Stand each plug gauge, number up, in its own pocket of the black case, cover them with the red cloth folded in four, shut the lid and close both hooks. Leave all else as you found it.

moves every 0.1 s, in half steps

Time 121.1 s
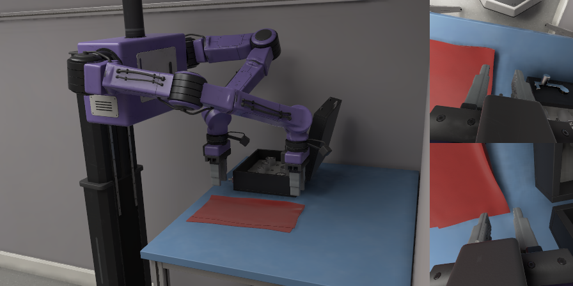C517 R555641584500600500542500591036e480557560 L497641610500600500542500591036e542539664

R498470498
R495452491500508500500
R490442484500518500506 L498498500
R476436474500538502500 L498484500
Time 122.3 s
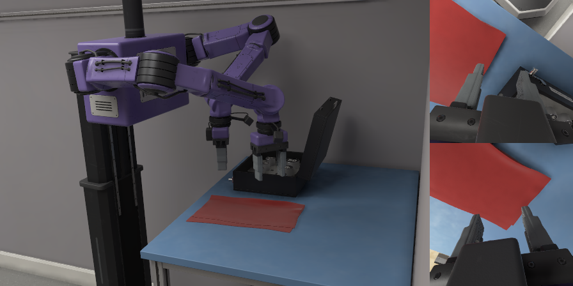C517 R532624571501600500595499531060e465540532 L501626608500600500499500600052e541528668

R403506461500580502505 L552464465502420500504e492468501
R405508459500580502500 L553470459500420500500e491474493
R407508458500580502503 L553476455500420500505e490478486
R415508457502576502500 L554484453500420500500e491482482
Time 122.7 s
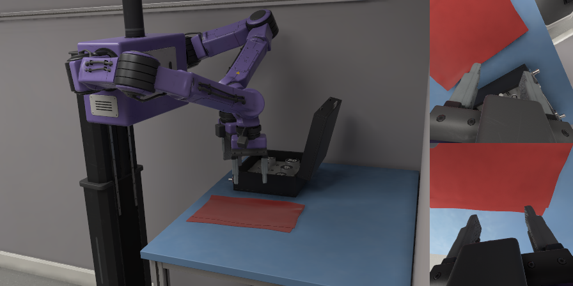C517 R517625565501600500599499489068e455539522 L509622602500600500458500591061e539524667

R428506457500566502500 L554490451500420500505e489488476
R443506463500554502500 L554500451500422500500e490494472
R458504469500540502500 L552510453500424500500e491502466
R475504480 L546520460500430500500e491506466
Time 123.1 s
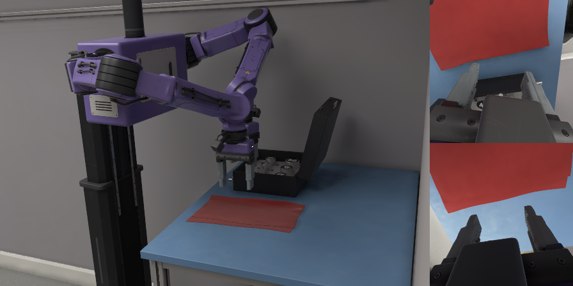C517 R508626560500600500592500461068e445539515 L517622594500600500425500566066e538523663

R487502490500512500500 L537524469500440500504e493510469
L528524476500452500500e494510475
R498500500500502500500 L521520483500464498500e496508483
L514514490498478498500e498506488
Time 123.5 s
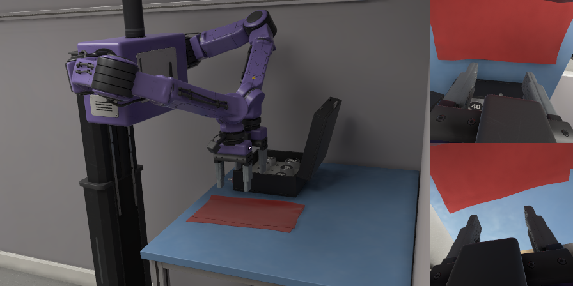C517 R507626559500600500591500458068e443539514 L521625590500600501411499547070e536524659

hold
hold
L500502500500498500500
hold
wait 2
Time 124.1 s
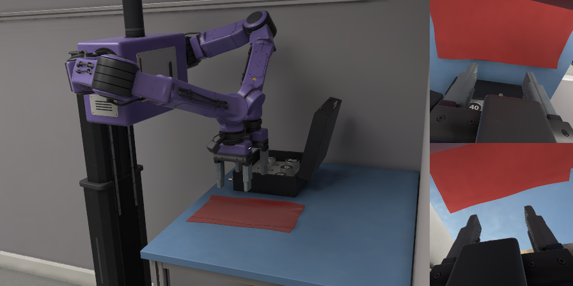C517 R507626559500600500591500458068e444539514 L521626590500600500409500542070e536524658

Le481468481
Le459440461
L498498500e438418444
Le424418438
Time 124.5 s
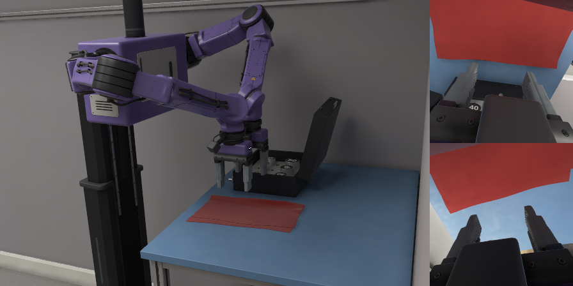C517 R507626559500600500591500458068e444539514 L521626590500600500409500542070e532518654

Le418426437
Le416436439
L504498501e416448441
Le427462450
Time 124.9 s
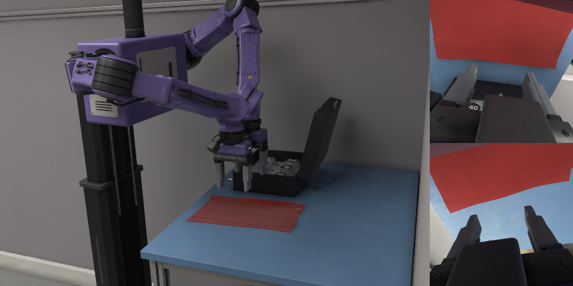C517 R507626559500600500591500458068e444539514 L521626590500600500409500542070e519508645

hold
hold
L502500500
hold
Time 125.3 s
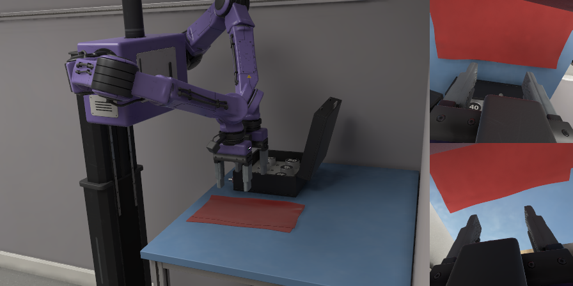C517 R507626559500600500591500458068e443540514 L521626590500600500409500542070e513505641

hold
L500500500
R500500500
R502510500 L500510500
R504524503 L502524500
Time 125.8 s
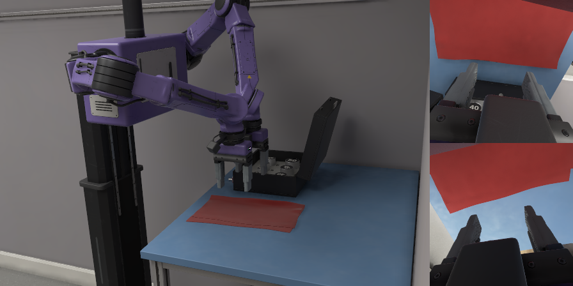C517 R507626559500600500591500458068e444540514 L521626590500600500409500542070e513505641

R509554505 L506554499
R513582508 L509582497
R515602508 L510600498
R515606508 L509606497e523582467
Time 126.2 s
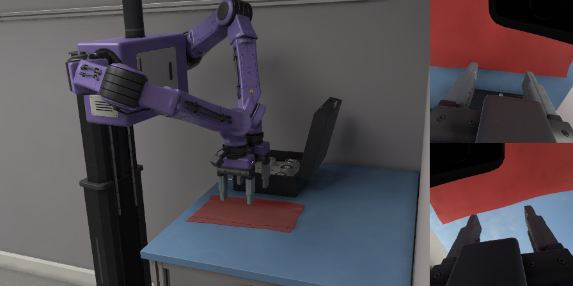C517 R509638560500600500591500458068e447545516 L523638589500600501409500542070e515512637

R509598505 L506596499e526580478
R505582505 L504582501e526572488
R501562504 L500562500e519556493
R500542502 L500544500e511540494
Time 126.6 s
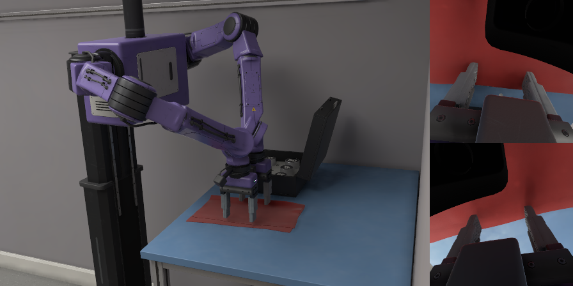C517 R510650561500600500591500458068e451553519 L523650589500600501409500542070e519524634

R500526500 L500526500
hold
hold
hold
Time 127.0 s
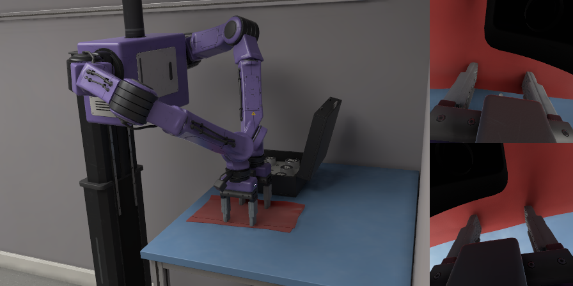C517 R510653561500600500591500458068e451554520 L523653589500600500409500542070e519526633

hold
R500502500 L500502500
R498504500 L500504502
R500506500 L500506500
R500506502500500500490 L500506500500500500490
R500506500 L500506500500500500490
R500506498500500500490 L500506500500500500490
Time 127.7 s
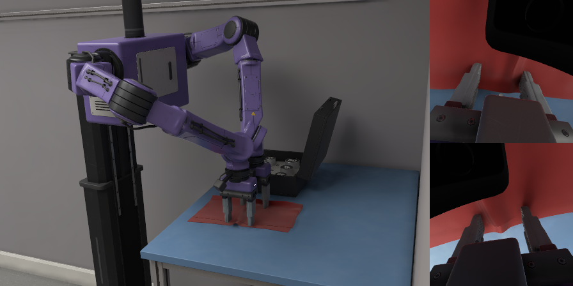C517 R510653561500600500591500458058e451555520 L523653589500600500409500542060e519527633

R500508498500500500490 L502506500500500500490
R500508500500500500490 L500506498500500500490
R500508500500500502490 L502506500500500500490
R500508498500500502490 L502506500500500500490
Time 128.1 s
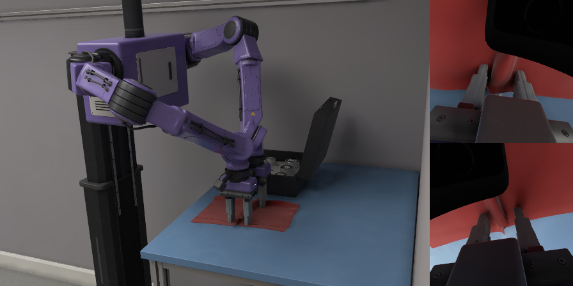C517 R510653561500600500591500458039e451555520 L523653589500600500409500542041e519527633

R500506498500500502490 L502506500500500500490
R500508498500500500490 L502506500500500500490
R500508498500500500490 L502508500500500500490
R498508498500500500490 L502506500500500500490
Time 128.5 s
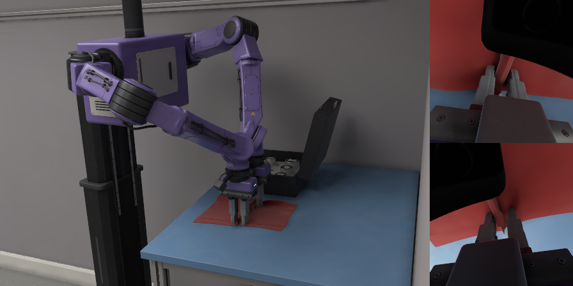C517 R510653561500600500591500458020e451555520 L523653589500600500409500542022e519527633

R500506498500500500490 L502506500500500500490
R500508500500500502493 L500506500500500500490
R500508500500500502493 L500506500500500500493
R500508498500500502495 L502508502500500500494
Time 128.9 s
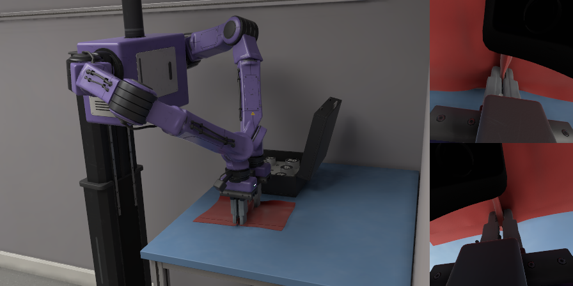C517 R510653561500600500591500458010e452555520 L523653589501600500409501542007e519526633

R498508498500500500495 L502508502
R500506498
L500506500
hold
hold
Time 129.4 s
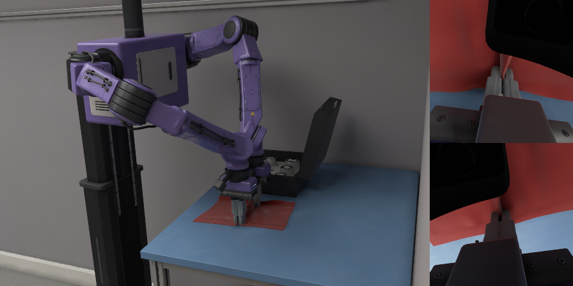C517 R510653561501600500591500458004e451555520 L523653589501600500409501542007e519526633

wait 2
R500492498 L502494500
R500476498 L502476500
R500444498 L502444500
R500412498 L500412502
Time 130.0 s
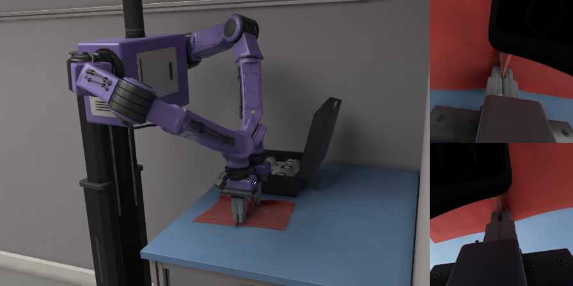C517 R510650561500600500591500458004e451553519 L523650589500600500409500542005e519524634

R500388498 L500388502
R498376500 L498378502502500500495
R498374500 L500374502
R498372498 L500372502
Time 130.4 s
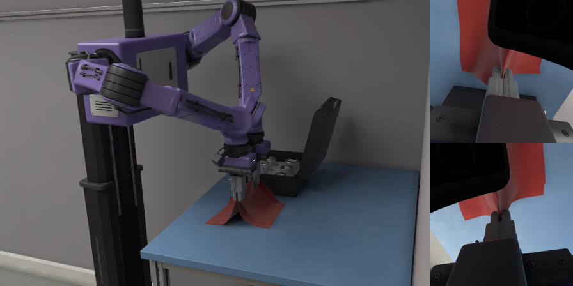C517 R510633561501600500591499458004e447544516 L523633589501600500409501542004e518511640

R500372498 L500372502
R498372498 L500372502
R498372500 L500374502
R498378500 L500378502
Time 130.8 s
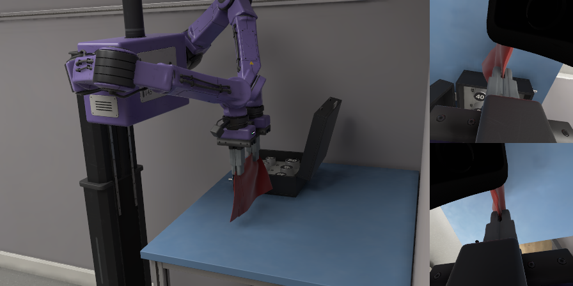C517 R510616561501600500591499458004e444534515 L523616589501600500409501542004e515500649

R500398500 L500398502e490458551
R500424500 L500424502e496472540
R500454500 L502454502e500484524
Le500492512
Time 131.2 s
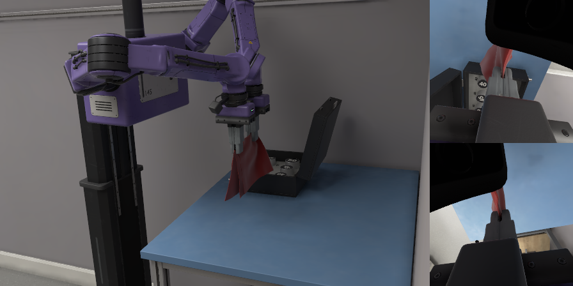C517 R510600561501600500591499458004e441528515 L523600589500600500409500542004e514494655

R500492498
L502498500500500500500
hold
hold
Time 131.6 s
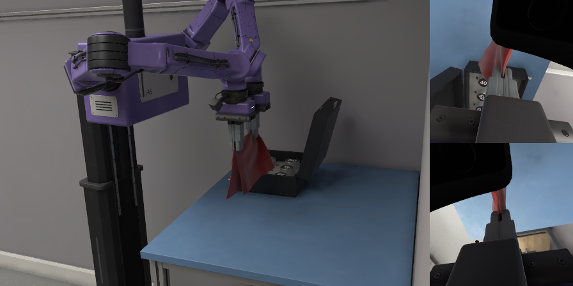C517 R510599561500600500591500458004e441527516 L523599589500600500409500542004e514494656

hold
hold
hold
hold
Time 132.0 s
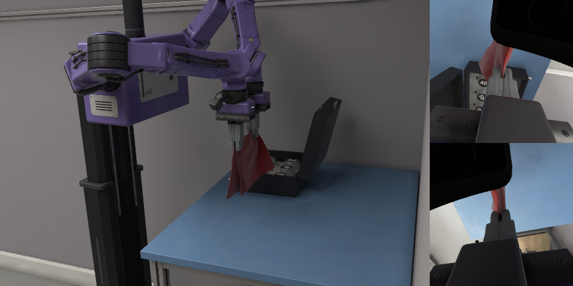C517 R510599561500600500591500458004e441527516 L523599589500600500409500542004e514494656

hold
hold
hold
hold
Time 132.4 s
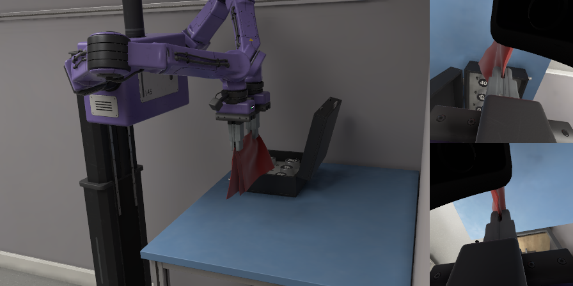C517 R510599561500600500591500458004e441527516 L523599589500600500409500542004e514494656

hold
hold
hold
hold
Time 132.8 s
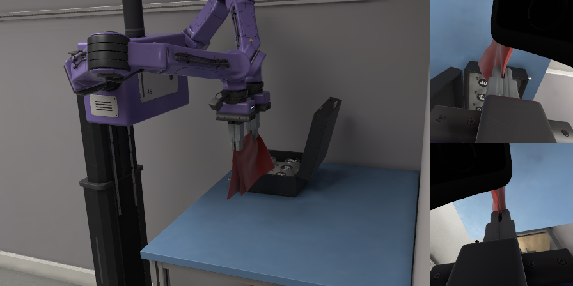C517 R510599561500600500591500458004e441527516 L523599589500600500409500542004e514494656

L500502502e485494492
Le466484481
Le448478470
Le437476464
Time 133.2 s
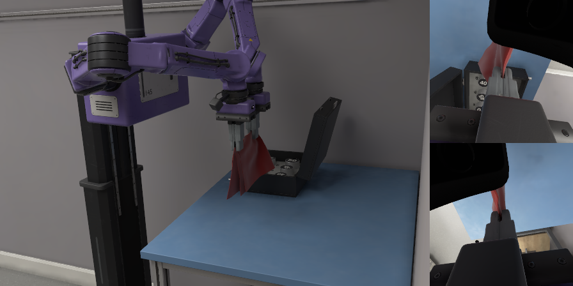C517 R510599561500600500591500458004e441527516 L523599589500600500409500542004e511492654

Le440480467
hold
hold
hold
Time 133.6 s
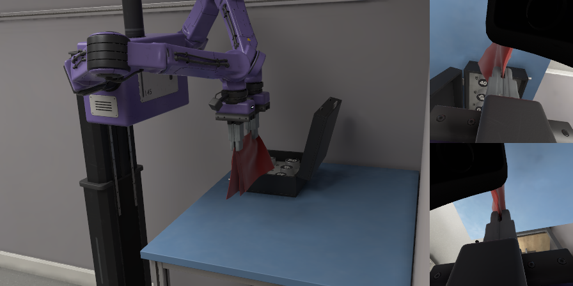C517 R510599561500600500591500458004e441527516 L523599589500600500409500542004e504490650

hold
hold
hold
hold
R510502512 L512500514
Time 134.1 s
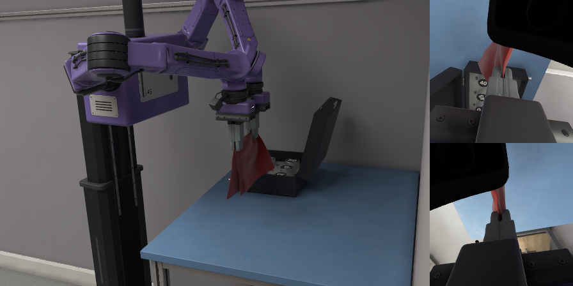C517 R510599561500600500591500458004e441527516 L523599589500600500409500542004e503490650

R524502530 L524502532
R546502558 L546502559
R564502583 L566502585
R578504601500498500500 L580502603
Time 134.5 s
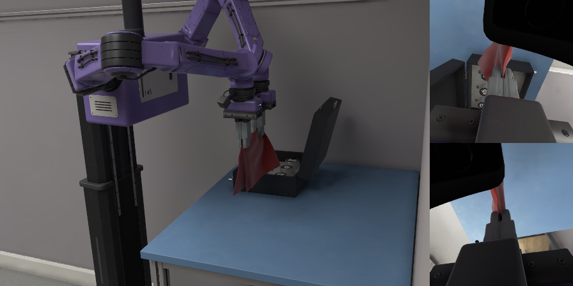C517 R515599567500600500591500458004e448527520 L528599595500600500409500542004e506489655

R585504610 L586502614500498500500
R588504612500498500500 L586504616
R588504614 L586504616
R588504614 L586502616
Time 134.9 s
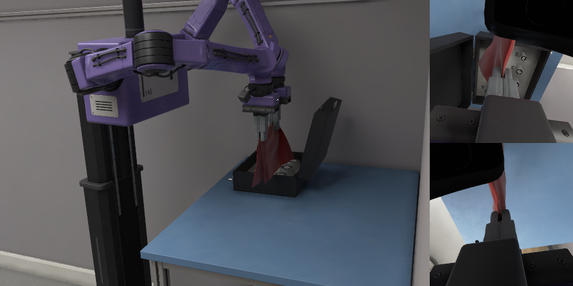C517 R531599585500600500591500459004e464528532 L543599614500600499409500541004e512487666

R588504614500498500500 L588502616502498498500
R588504614 L587502618
R588504614 L587504618
R586506614 L588504616502498500500
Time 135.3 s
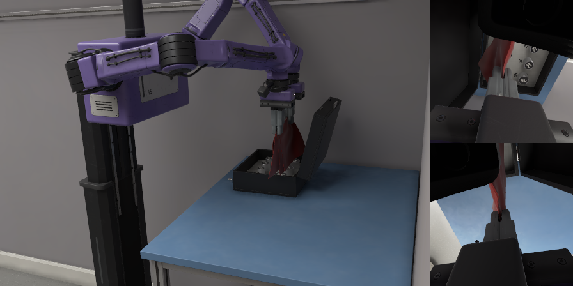C517 R544600602499600500592501460004e476531551 L557600631500600499408500540004e517488678

R583510610498498498500 L584508612
R569526591 L569524593
R548544572 L547544574502498498500
R515560547 L517558549
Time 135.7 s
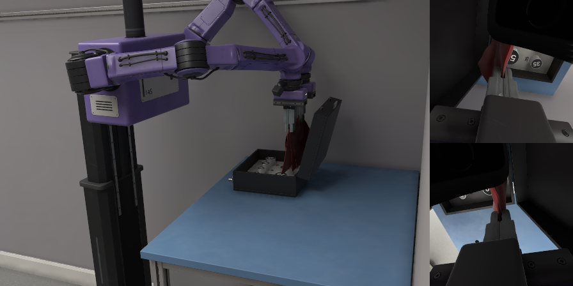C517 R555603616499600500592501461004e482538573 L567604644499600499408500539004e522492687

R485568530500500498500 L485566532
R458570522 L458566526
R440568521 L440566525
R431568526 L431566528
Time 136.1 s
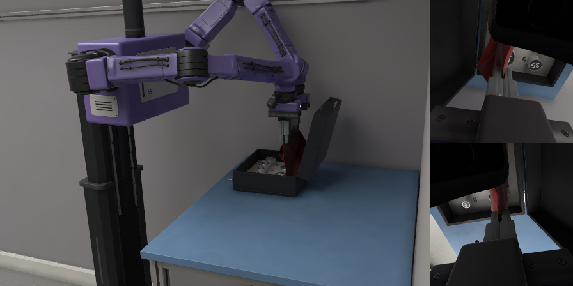C517 R550614620500600500592500461004e483542573 L562614649500600500408500539004e524494686

R427568529 L429568530
R427572529 L429568530
R427572527 L429570530
R427572525 L427570529
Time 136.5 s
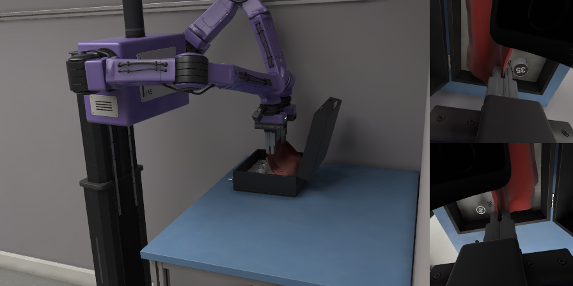C517 R539624625500600500592500461004e482546568 L551624653500600500408500539004e524495682

R425572525 L427568527
R429568526 L429564528
R434562524500500500518 L435558527500500500518
R446542520 L448542522
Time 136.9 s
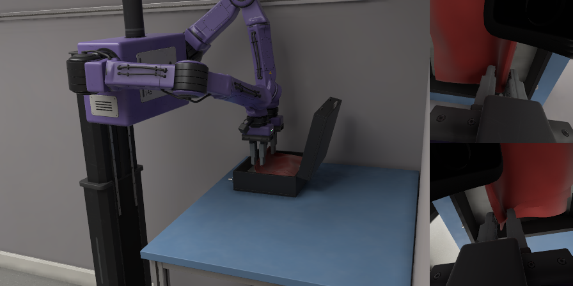C517 R529634629500600500592500461022e481550565 L541634658500600500408500539022e526497674

R457522516500500500508 L461520514500500500506
R472486510 L474486508
R483460507500500500503 L483458506500500500504
R491442505 L490442502
